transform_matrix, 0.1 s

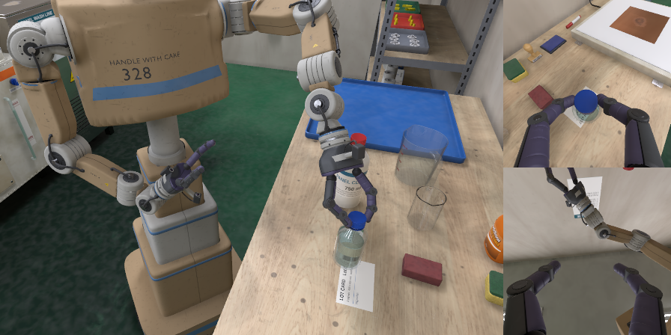R 371 10 196, 46 53 72, -79 61 5, 83, tips 0 -50 146, 0 50 146. L 680 207 178, 70 -8 -71, -11 -99 1, 27, tips 0 21 145, 0 -23 145. Camera 1027 -214 690, -70 37 -61, 46 89 1
right matrix: 0.411 -0.790 0.456 0.371 0.589 0.612 0.528 0.010 -0.696 0.051 0.716 0.196; gripper: 0.083; thumb: 0.000 -0.050 0.146; index: 0.000 0.050 0.146
left matrix: 0.706 -0.112 0.699 0.680 -0.076 -0.994 -0.083 0.207 0.704 0.006 -0.710 0.178; gripper: 0.027; thumb: 0.000 0.021 0.145; index: 0.000 -0.023 0.145

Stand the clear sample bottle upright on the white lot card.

right matrix: 0.412 -0.790 0.455 0.371 0.589 0.611 0.528 0.010 -0.695 0.050 0.717 0.195; gripper: 0.082; index: 0.000 0.049 0.146
left matrix: 0.700 -0.095 0.708 0.700 -0.066 -0.995 -0.069 0.214 0.711 0.002 -0.703 0.163; gripper: 0.013; thumb: 0.000 -0.011 0.129; index: 0.000 0.023 0.118
